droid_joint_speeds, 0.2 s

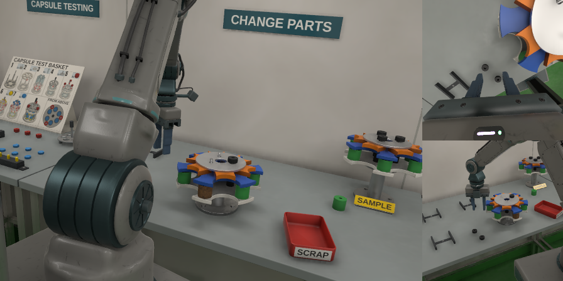R joints -16 32 18 98 -12 52 62, 518 260 142, 0 0 -100, -38 -92 -1, 42. Torso joints 550. Base. Camera -243 -330 476, 83 47 -30, 52 -85 8

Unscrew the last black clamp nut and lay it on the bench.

[-0.03, -0.34, -0.50, 0.00, 0.41, 0.26, 1.42, 0.62, 0.000, 0.000, 0.000, 0.00]
